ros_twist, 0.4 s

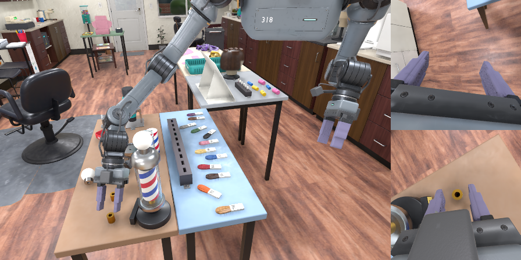R 541 -511 60, 58 4 -81, 6 -100 0, 46. L 326 137 243, 42 -20 -88, -90 -5 -42, 94. Camera 1006 -120 641, -85 -19 -50, -21 98 -2

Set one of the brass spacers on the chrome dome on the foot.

right_twist: {linear: {x: 0.000, y: 0.001, z: -0.050}, angular: {x: 0.00, y: 0.00, z: 0.00}}
right_gripper: {position: 0.046}
left_twist: {linear: {x: 0.000, y: 0.000, z: 0.000}, angular: {x: 0.00, y: 0.00, z: 0.00}}
left_gripper: {position: 0.094}
